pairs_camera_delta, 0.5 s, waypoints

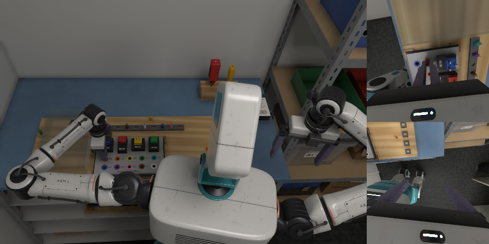R 349 110 991, -7 62 78, 98 17 -5, 128. L -322 136 1288, -6 62 78, -7 -78 62, 11. Base. Camera 2030, 7 -62 -78

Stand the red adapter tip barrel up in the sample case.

R: position x=+0 y=+0 z=+0 | L: position x=-1 y=+8 z=+10 grip=+15 | base forward=+0 left=+0 turn_left=+0.0
